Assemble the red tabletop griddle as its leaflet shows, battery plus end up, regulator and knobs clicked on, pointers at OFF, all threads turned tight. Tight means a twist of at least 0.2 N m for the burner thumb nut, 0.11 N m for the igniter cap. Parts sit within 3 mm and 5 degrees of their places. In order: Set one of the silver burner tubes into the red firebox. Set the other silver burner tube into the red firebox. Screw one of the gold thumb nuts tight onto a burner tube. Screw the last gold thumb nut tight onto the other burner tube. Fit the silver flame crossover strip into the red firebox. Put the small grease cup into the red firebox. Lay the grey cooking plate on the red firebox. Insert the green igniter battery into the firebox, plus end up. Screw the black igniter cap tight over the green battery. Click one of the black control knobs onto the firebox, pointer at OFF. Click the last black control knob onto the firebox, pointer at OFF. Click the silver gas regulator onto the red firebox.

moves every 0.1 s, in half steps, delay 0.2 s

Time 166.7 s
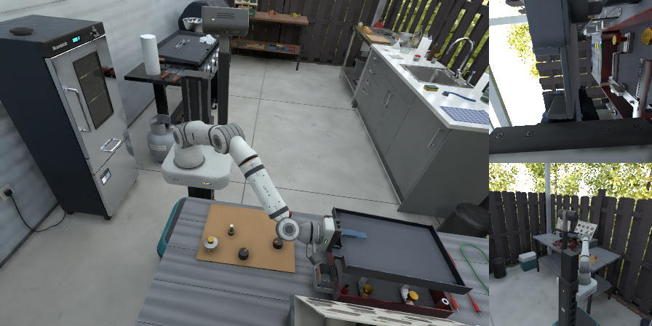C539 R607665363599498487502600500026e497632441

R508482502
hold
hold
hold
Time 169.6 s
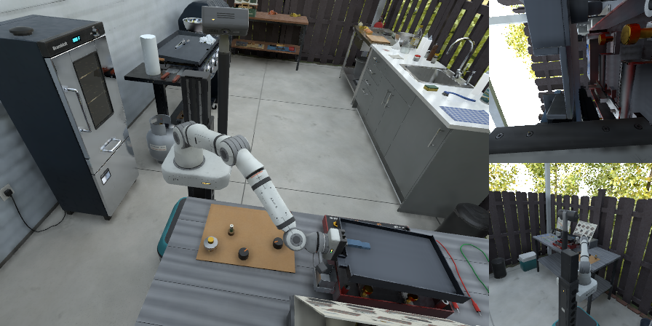C539 R613678364599499486501600499027e502642440

hold
R500484504498498487500
hold
hold
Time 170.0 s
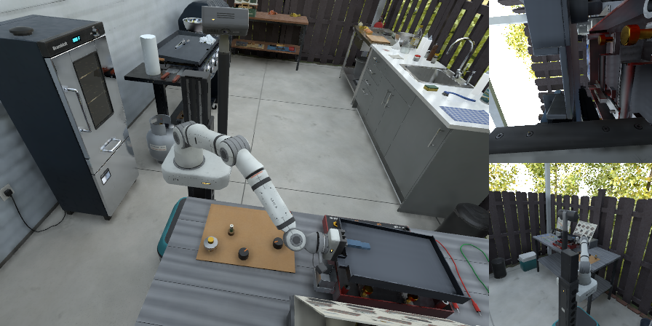C539 R613678364599499487500600500027e502642439

hold
R499490502
R499490502
R499490502
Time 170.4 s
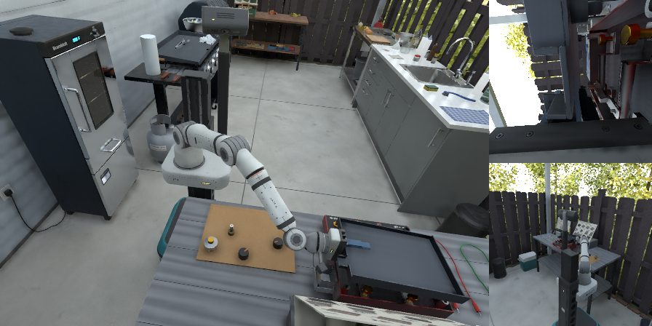C539 R613678364599499487501600500027e502642439

R498490503
R500492504
R500492504
R499490502
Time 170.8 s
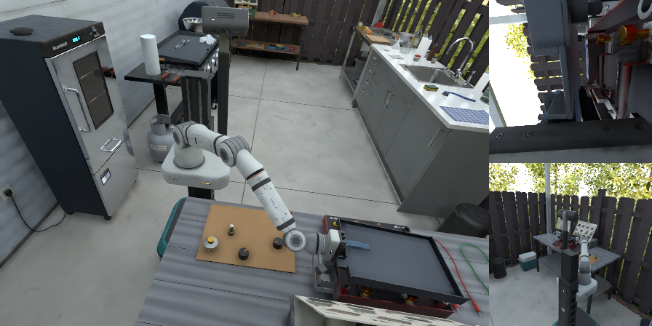C539 R613680364599499487501600500027e502643439

R499490502
R498494503
R498498503
R496500503
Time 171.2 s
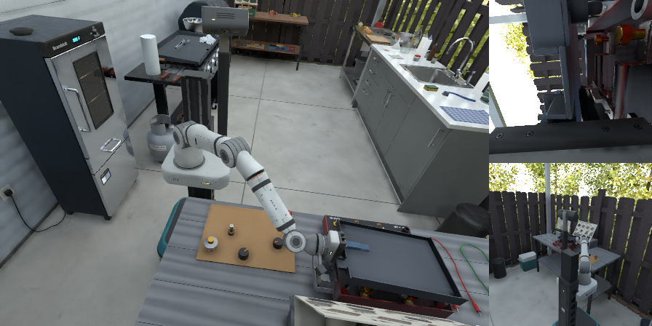C539 R613681364599499487501600500027e502644439

R495502502
R494504503
R494508503497500489500
R495504504
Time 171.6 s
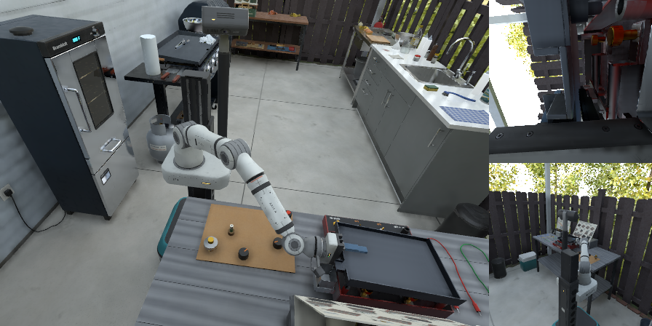C539 R612685364599498487502600499025e502646438

R496502503
R496498503
R496496503
R496492503
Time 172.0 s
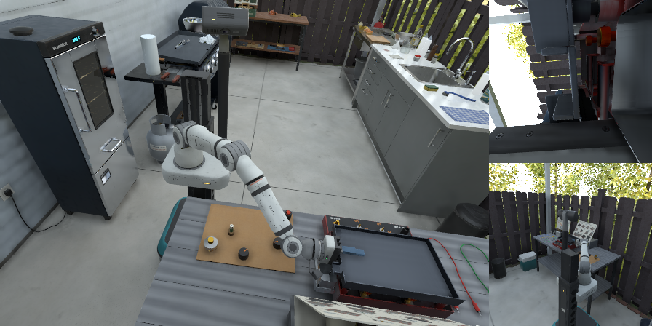C539 R612688364599498487502600499022e502647438

hold
hold
R496490503499500502514
R496488503
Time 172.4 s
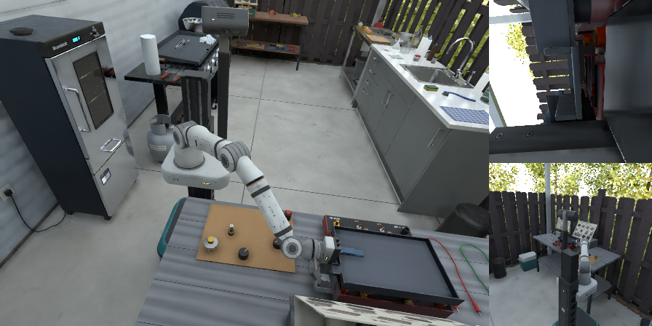C539 R612689364599498487502600500020e503648438

R494492503
R489502503
R480502503
R472502505500500500500
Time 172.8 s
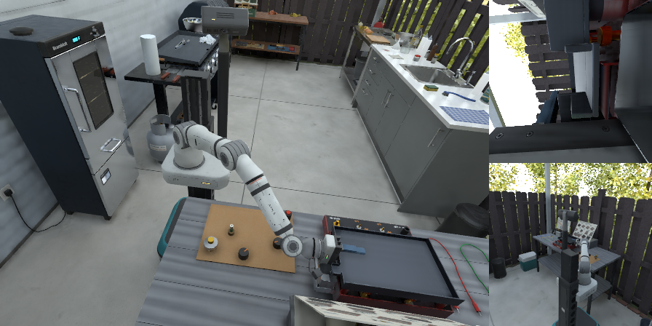C539 R612687364599499487501600499036e502646438

R460502505
R455502507
R447500509
R442500509
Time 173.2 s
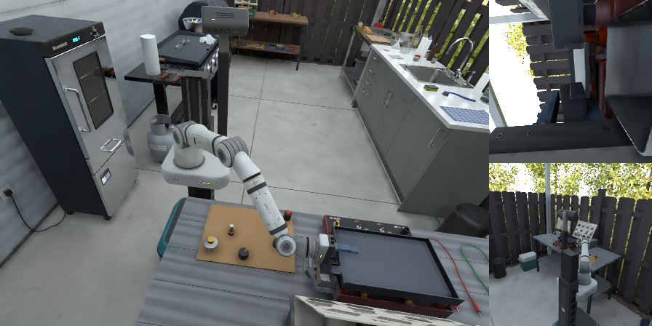C539 R606687365599499487501600499035e500643438

R438500509
R438500509
R448500507
R464498507
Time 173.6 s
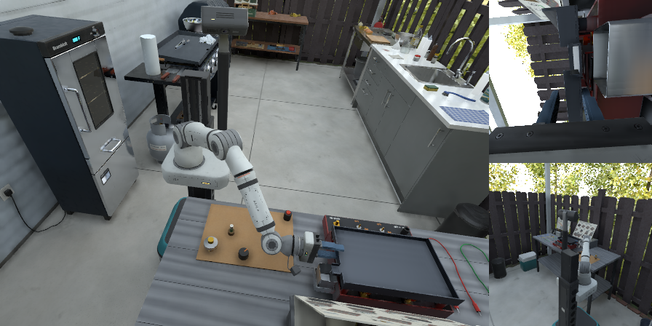C539 R594687366599499487501600499035e495635438

R484496505
R495486502
R497472505
R493460512
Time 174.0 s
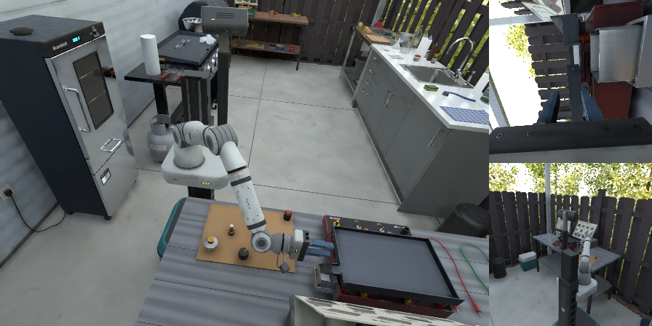C539 R587686367599499487501600499035e490630438

R481448526
R467442539
R455440553500498500500
R449444563
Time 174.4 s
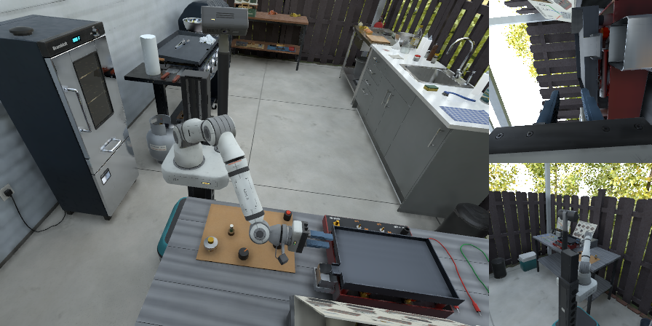C539 R584677371599499487501600499035e488623441

R445450570
R442456571
R438462573
R440470574
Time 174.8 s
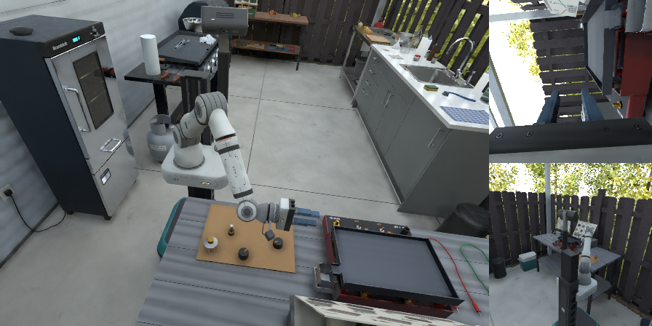C539 R572666385599499487501600499035e480607452

R446480568
R453486559
R468492541500500500500
R480496528
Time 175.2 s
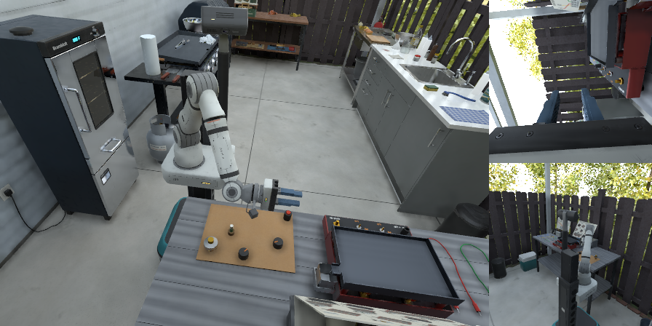C539 R558660401599499487501600499035e470593465

R490498513
R496500503
hold
hold
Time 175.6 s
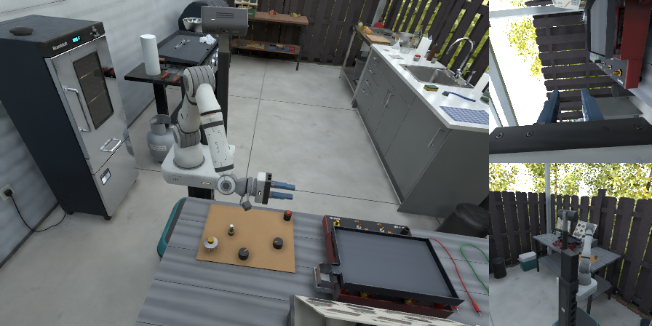C539 R556659405599499487501600499035e468591468

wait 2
R500502500
R501506498
R501506498
R501504498
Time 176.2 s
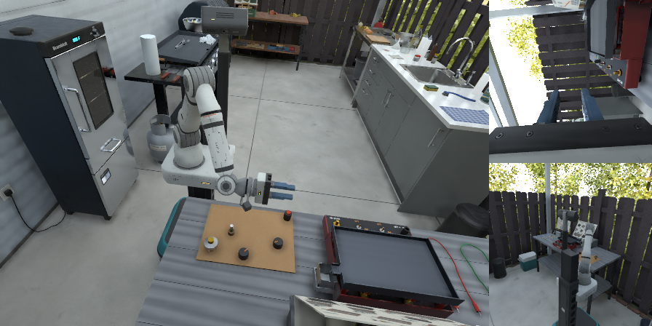C539 R556659405599499487501600499035e468591468

hold
hold
hold
B495500500
B483500500
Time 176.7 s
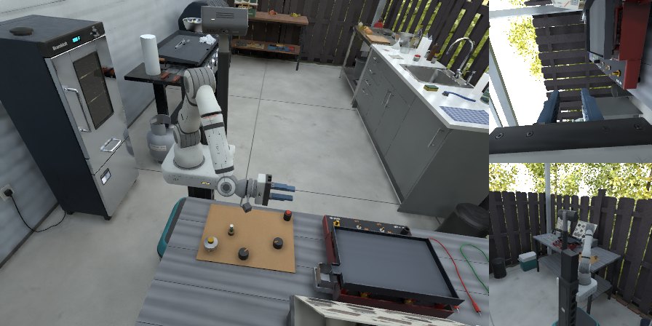C539 R556660405599499487501600499035e469592467

B471500500
B463500500
B459500500
B462500500
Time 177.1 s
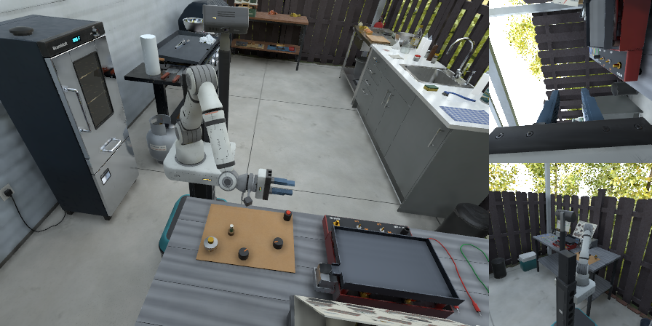C539 R557660414599499487501600499035e469592474

B471500500
B484500500
B494500502
B499500507
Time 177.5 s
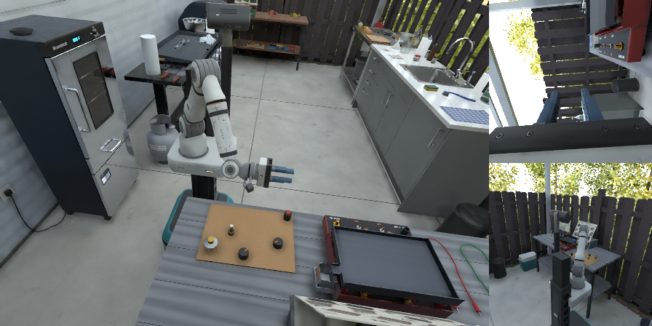C539 R559660428599499487501600499035e471592489

B500500516
B500500526
R503500504 B501501535
B501501544
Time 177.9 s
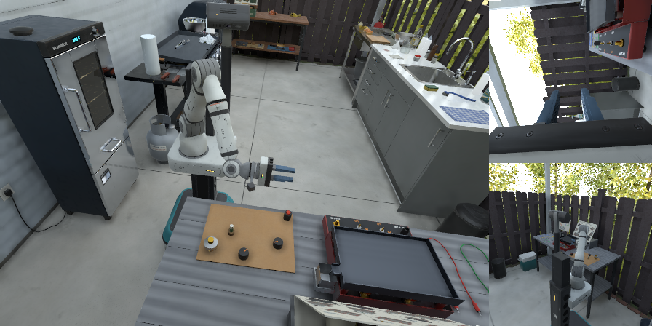C539 R560660430599499488501600499035e472592491

R502500501 B501501553
B501502561
B501502569
R502500501 B501503577
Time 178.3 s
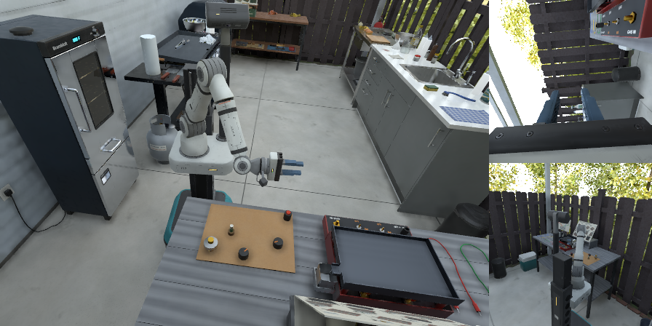C539 R571660442600499498501600499035e477592493

B502504585
R501500503 B502505592
B502506596
B502508601
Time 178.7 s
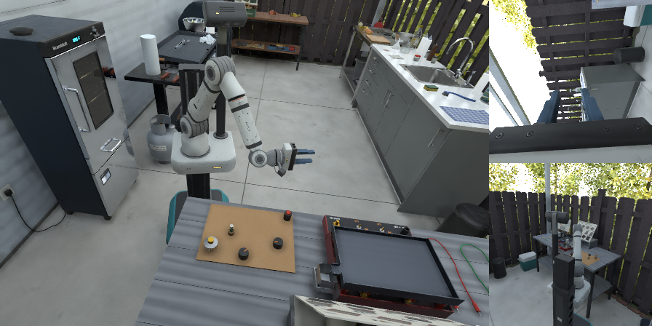C539 R587660464599499515501600499035e485592499

R499498502500498500500 B503510603
B504512604
B503511604
B504513605
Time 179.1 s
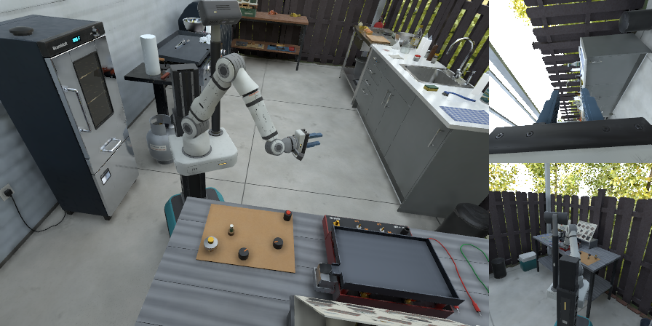C539 R603660499592499538501600500035e495592509

R501498503 B508518597
B504513590
B503513594
B505518590
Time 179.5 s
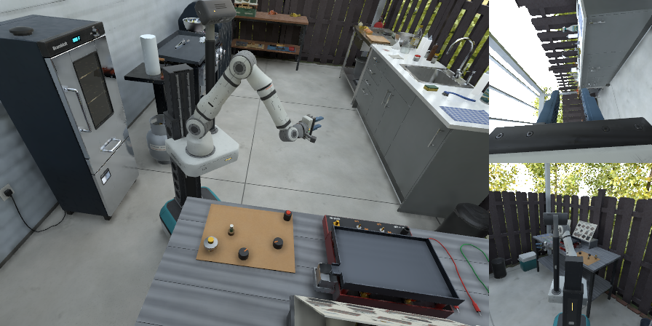C539 R611661548576499565501600500035e505592526

B503517588
R494496494 B502514590
B504519587
B503520580
